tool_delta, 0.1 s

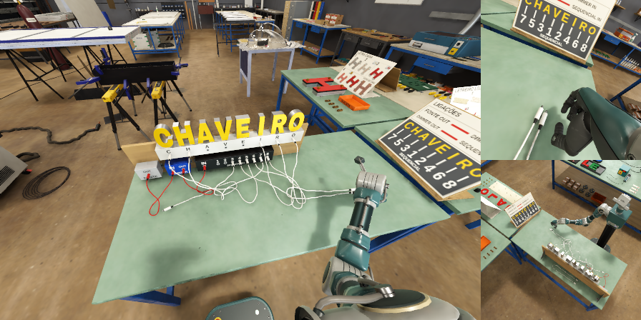R 542 626 391, 0 96 27, 100 -1 3, 10, tips 17 29 106, 17 65 108, 7 43 74, -10 40 66, -21 40 59. Base. Head -11 46. Camera 667, 0 72 70, 100 0 0

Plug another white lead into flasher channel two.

R505500502500500499502t500498500i500502500m500500500r500500500l500500500 B500500500 E500500
